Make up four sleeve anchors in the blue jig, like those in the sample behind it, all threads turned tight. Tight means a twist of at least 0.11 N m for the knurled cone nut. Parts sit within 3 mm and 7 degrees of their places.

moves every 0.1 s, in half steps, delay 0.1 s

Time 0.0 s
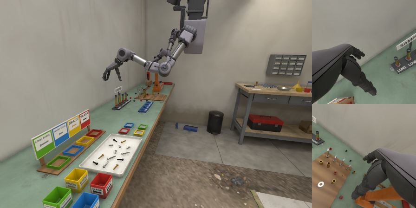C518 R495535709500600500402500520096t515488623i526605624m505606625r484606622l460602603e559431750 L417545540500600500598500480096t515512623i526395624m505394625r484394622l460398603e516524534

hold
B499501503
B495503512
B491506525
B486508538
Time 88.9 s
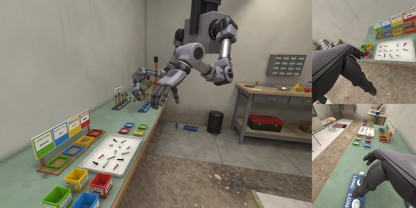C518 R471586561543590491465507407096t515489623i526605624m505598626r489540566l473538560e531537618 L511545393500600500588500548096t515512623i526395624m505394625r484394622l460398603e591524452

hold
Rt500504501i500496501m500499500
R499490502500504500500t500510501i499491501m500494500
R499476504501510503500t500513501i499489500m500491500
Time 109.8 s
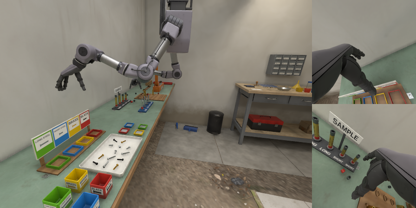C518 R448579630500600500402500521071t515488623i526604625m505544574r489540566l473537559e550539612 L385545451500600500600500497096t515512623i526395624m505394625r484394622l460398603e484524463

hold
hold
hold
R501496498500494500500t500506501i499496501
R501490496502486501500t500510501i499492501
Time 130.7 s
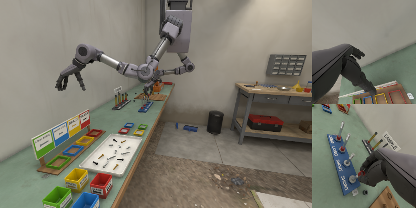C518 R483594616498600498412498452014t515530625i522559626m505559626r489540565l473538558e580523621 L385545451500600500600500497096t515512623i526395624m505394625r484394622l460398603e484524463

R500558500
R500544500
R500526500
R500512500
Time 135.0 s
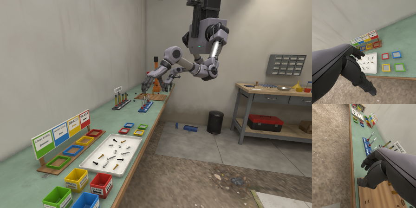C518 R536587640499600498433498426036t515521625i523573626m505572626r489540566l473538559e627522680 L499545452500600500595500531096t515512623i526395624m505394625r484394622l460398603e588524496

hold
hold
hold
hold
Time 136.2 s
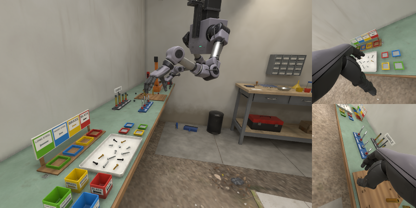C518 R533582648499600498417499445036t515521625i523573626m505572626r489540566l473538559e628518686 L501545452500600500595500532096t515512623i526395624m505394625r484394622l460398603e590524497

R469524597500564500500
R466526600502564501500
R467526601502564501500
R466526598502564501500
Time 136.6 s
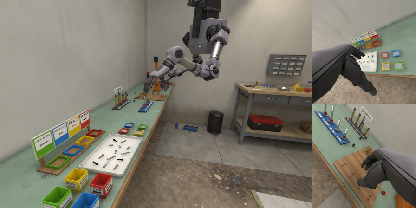C518 R526587669499600499401499489036t515521625i523573626m505572626r489540566l473538559e623512700 L501545452500600500595500532096t515512623i526395624m505394625r484394622l460398603e590524497

R467526601502564501500
R466526598502564501500
R466526598502564501500
R466526600503564499500
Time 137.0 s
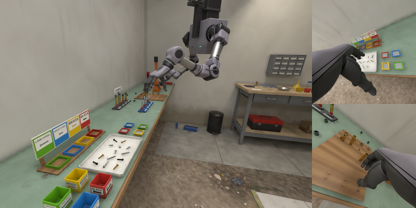C518 R519593691499600499406500535036t515521625i523573626m505572626r489540566l473538559e613510708 L501545452500600500595500532096t515512623i526395624m505394625r484394622l460398603e590524497

R467526601503564499500
R469528597503564499500
R475538580503558499500
R479544561500550500500
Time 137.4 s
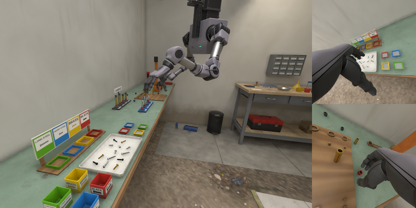C518 R512599712500600500433500574036t515521625i523573626m505572626r489540566l473538559e602513711 L501545452500600500595500532096t515512623i526395624m505394625r484394622l460398603e590524497

R490540535500536500500
R497532516503522499500
R499522504503512499500
R500512500
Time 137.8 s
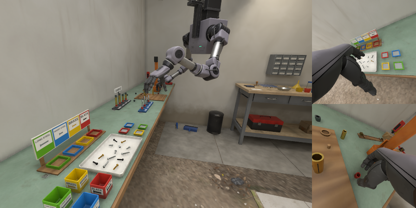C518 R510607718500600500451500587036t515521625i523573626m505572626r489540566l473538559e596520705 L501545452500600500595500532096t515512623i526395624m505394625r484394622l460398603e590524497

hold
hold
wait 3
R499500497
hold
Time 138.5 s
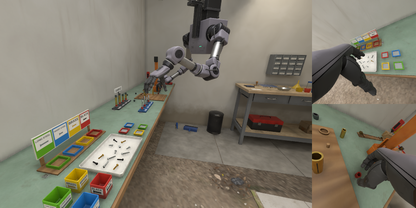C518 R510607718500600500452500588036t515521625i523573626m505572626r489540566l473538559e595522703 L501545452500600500595500532096t515512623i526395624m505394625r484394622l460398603e590524497

hold
hold
R498512499t500503500i500497500m500497500
R498522499t500506500i499493500m500494500
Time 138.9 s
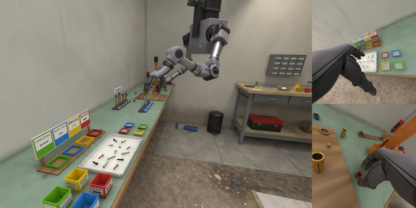C518 R510607718500600500452500588036t515521625i523573626m505572626r489540566l473538559e595522703 L501545452500600500595500532096t515512623i526395624m505394625r484394622l460398603e590524497

R498526499t500509500m500494500
R498524499t500505500i499493500m500494500
R500516500t500505500i499494500m500494500
Rt500501499i500498499m500498499
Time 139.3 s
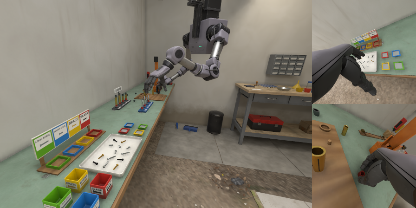C518 R510612718500600500452500588021t515529625i522565626m505565626r489540566l473538559e594525699 L501545452500600500595500532096t515512623i526395624m505394625r484394622l460398603e590524497

Rt501510497i500494498m500495498r500500499l500500499
Rt500501500i500499500m500498500r500499500l500499500
Rt500502500i500499500m500498500
Rt501511497i500494498m500495498r500500498l500500499
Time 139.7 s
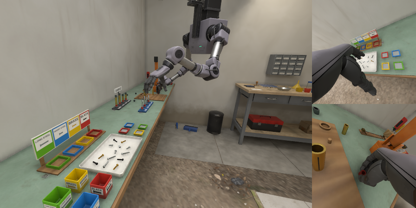C518 R510613718500600500452500588013t515533624i522561625m505561625r489540565l473538559e594526699 L501545452500600500595500532096t515512623i526395624m505394625r484394622l460398603e590524497

R500498500t502514496m500494497r500500497l500500497
R500486500t501510497m500495498r500500497
R500472500m500495498r500500497l500500498
R499458497500490500500r500500497l500500498
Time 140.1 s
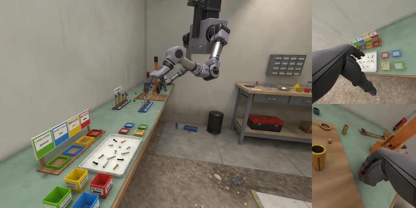C518 R510612718500600500452500588011t515534624i522560625m505560625r489540563l473537557e594525699 L501545452500600500595500532096t515512623i526395624m505394625r484394622l460398603e590524497

R497448490498476499500t501508498r500500497l500500498
R493444470498464499500t501507498i500496499r500501497l500500498
R485442444500456500500m500496499r500501497l500501498
R479458414500448500500l500501498
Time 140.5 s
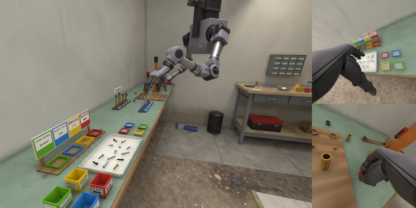C518 R509601715500600500439500579012t515533624i522560625m505560625r489540559l473537554e597517708 L501545452500600500595500532096t515512623i526395624m505394625r484394622l460398603e590524497

R472472391500440500500r500501498l500501498
R470482380498436499500
R471482382498436499500
R471482382497436501500m500496498r500502499l500501499
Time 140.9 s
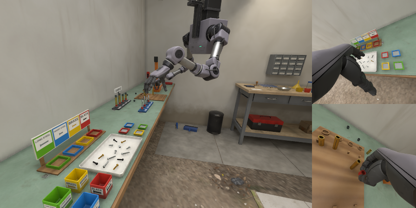C518 R504594696500600500414500552012t515533624i522560625m505560625r488541557l473539552e600520703 L501545452500600500595500532096t515512623i526395624m505394625r484394622l460398603e590524497

R469482381497436501500t501507498
R468482377500436500500l500501499
R470482380500436500500
R469482381498436499500
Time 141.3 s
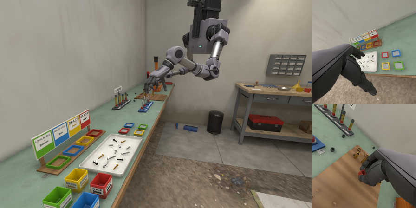C518 R497590667500600501400500500012t515533624i522560625m505560625r488543555l472540551e599530689 L501545452500600500595500532096t515512623i526395624m505394625r484394622l460398603e590524497

R469482381498436499500
R468482377498436499500
R470482378498436499500
R470482380498436499500
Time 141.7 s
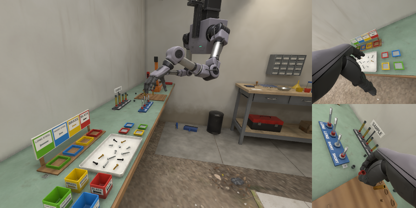C518 R490586642499600501411500455012t515533624i522560625m505560625r488543555l472540551e590539671 L501545452500600500595500532096t515512623i526395624m505394625r484394622l460398603e590524497

R470482380499436497500
R470482380499436497500
R470482380498436499500
R473496393498440499500
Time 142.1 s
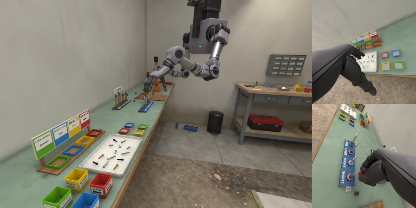C518 R484582616500600501442500419012t515533624i522560625m505560625r488543555l472540551e575542650 L501545452500600500595500532096t515512623i526395624m505394625r484394622l460398603e590524497

R480512417498452499500
R490522450500466500500
R496526482500480500500
R501522498500490500500
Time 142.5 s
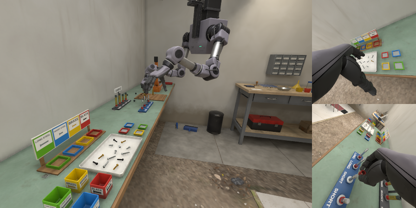C518 R479584598500600500475500403012t515533624i522560625m505560625r488543555l472540551e561539636 L501545452500600500595500532096t515512623i526395624m505394625r484394622l460398603e590524497

R499512502500496500500
hold
hold
hold
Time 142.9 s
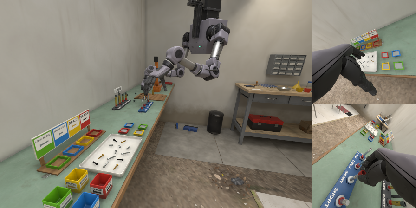C518 R479587597500600500480500402012t515533624i522560625m505560625r488543555l472540551e560538636 L501545452500600500595500532096t515512623i526395624m505394625r484394622l460398603e590524497

R502510501498500499500
R502522501
R502526501497500501500
R502528501
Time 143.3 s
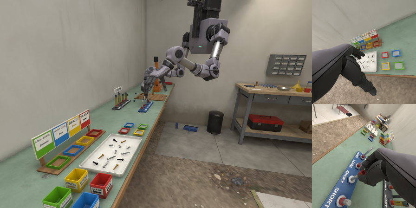C518 R479590597500600499480499402012t515533624i522560625m505560625r488543555l472540551e560539637 L501545452500600500595500532096t515512623i526395624m505394625r484394622l460398603e590524497

R502540501
R500552500
R498560499
R500558500
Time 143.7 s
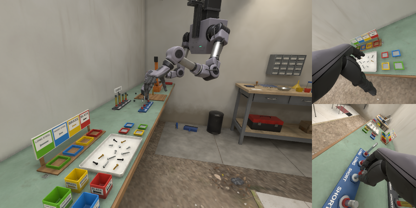C518 R479599597500600498480498402012t515533624i522560625m505560625r488543555l472540551e559539638 L501545452500600500595500532096t515512623i526395624m505394625r484394622l460398603e590524497

R502546501
R500528500
R500514500t500506498i500497499m500497499
R500504500t500504499i500498500m500498499r500499501l500500501
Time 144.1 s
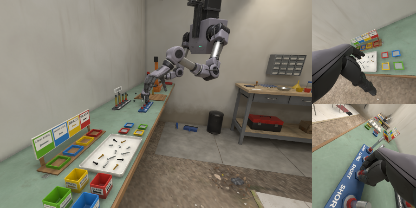C518 R479608597499600498480498402012t515533624i522560625m505560625r488543555l472540551e557538638 L501545452500600500595500532096t515512623i526395624m505394625r484394622l460398603e590524497

Rt500505499r500499502
Rt500506498i500497499m500497499
hold
Rt501505499i500498499m500498499
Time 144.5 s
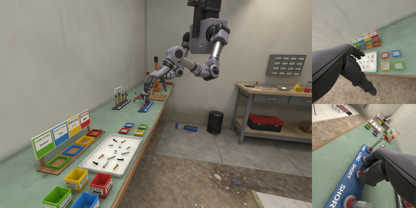C518 R479608597499600498480498402012t514533624i522560625m505560625r488542557l472540552e557538638 L501545452500600500595500532096t515512623i526395624m505394625r484394622l460398603e590524497

R500500500t500502500i500499500m500499500
R500498500t500499500i500501500m500501500
R500496500
R500494500t500499500i500501500m500501500
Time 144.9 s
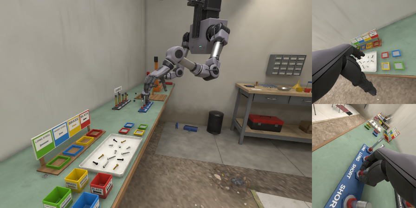C518 R479608597499600498480498402014t514532624i522561625m505561625r488543557l472540552e557538638 L501545452500600500595500532096t515512623i526395624m505394625r484394622l460398603e590524497

R500484500t500499500i500502500m500501500
R498468499t500497500i500503500m500503500
R500448500t500493500i501507500m500507500r500499502l500499502
R500432500t501491500i501509500m500509500r500499505l500499504
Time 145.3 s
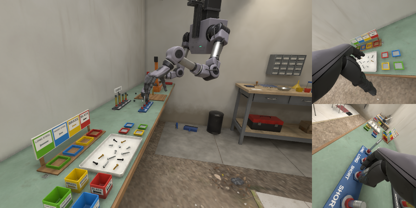C518 R479603597499600498480498402019t514530624i522564625m505564625r488542557l472540552e558538638 L501545452500600500595500532096t515512623i526395624m505394625r484394622l460398603e590524497

R499424502500504500500m500507500r500498506l501498505
R499426508501512498500m500504500r500499505l500499505
R495442540501526498500r500499504l500499504
R490462579501540498500
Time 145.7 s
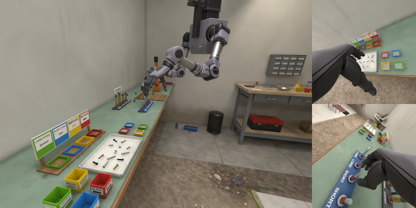C518 R479587599499600498473498404035t515522624i523572625m505572625r489540564l473538558e561539638 L501545452500600500595500532096t515512623i526395624m505394625r484394622l460398603e590524497

R487486612500550500500
R483502623500554500500
R485512624500554500500
R483512623500554500500
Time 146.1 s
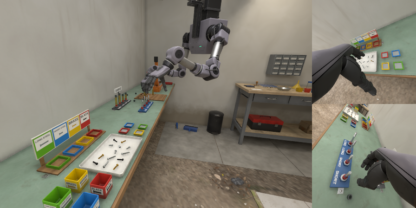C518 R476584623499600499440499420035t515522624i523572625m505572625r489540566l473537559e567541656 L501545452500600500595500532096t515512623i526395624m505394625r484394622l460398603e590524497

R484512628502556501500
R484512628502556501500
R486512626500556500500
R485512628500556500500
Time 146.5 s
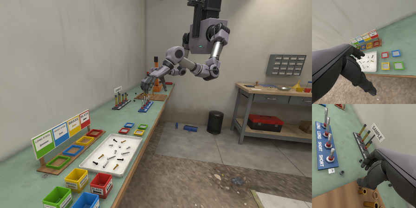C518 R473587650499600499413499451035t515522624i523572625m505572625r489540566l473537559e572537677 L501545452500600500595500532096t515512623i526395624m505394625r484394622l460398603e590524497

R484512626502554501500
R482512625503554499500
R484514628501556498500
R485514630502558501500
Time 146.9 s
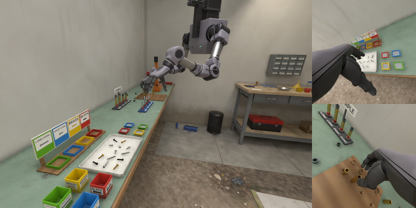C518 R469589677500600499401500490035t515522624i523572625m505572625r489540566l473537559e573530693 L501545452500600500595500532096t515512623i526395624m505394625r484394622l460398603e590524497

R485512628502556501500
R484512626502556501500
R482512625503554499500
R484516626501556498500
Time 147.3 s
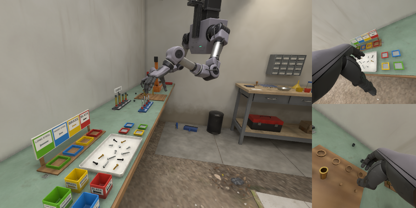C518 R466591701500600499403500526035t515522624i523572625m505572625r489540566l473537559e570524701 L501545452500600500595500532096t515512623i526395624m505394625r484394622l460398603e590524497

R488524608502550501500
R490534583502542501500
R496540547501532498500
R498536518501520498500
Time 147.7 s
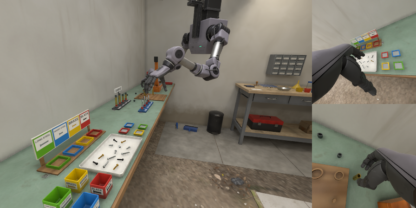C518 R463595725500600499419500559035t515522624i523572625m505572625r489540566l473537559e562523701 L501545452500600500595500532096t515512623i526395624m505394625r484394622l460398603e590524497

R501524503503510499500
R501514498
R500506500
hold
